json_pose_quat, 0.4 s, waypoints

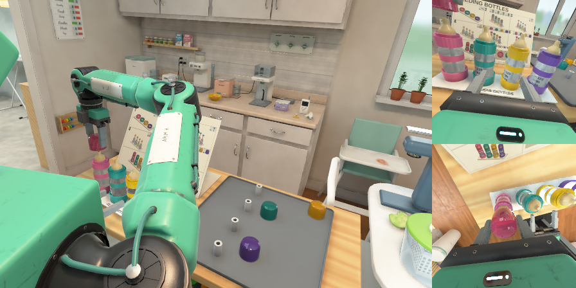R 607 165 204, -1 -1 -100, -41 -91 1, 55. L 481 58 75, 91 -40 -10, -40 -91 -1, 77. Base. Camera -109 -344 585, 90 13 -42, 17 -98 6
{"right": {"position": [0.607, 0.165, 0.204], "rotation": [0.004, 0.977, -0.212, -0.002], "gripper": 0.055}, "left": {"position": [0.481, 0.058, 0.075], "rotation": [0.136, 0.725, -0.155, 0.657], "gripper": 0.077}, "base": [0.000, 0.000, 0.000]}

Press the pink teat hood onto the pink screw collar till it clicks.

{"right": {"position": [0.608, 0.168, 0.197], "rotation": [0.000, 0.978, -0.208, 0.001], "gripper": 0.046}, "left": {"position": [0.481, 0.057, 0.075], "rotation": [0.136, 0.725, -0.156, 0.657]}}
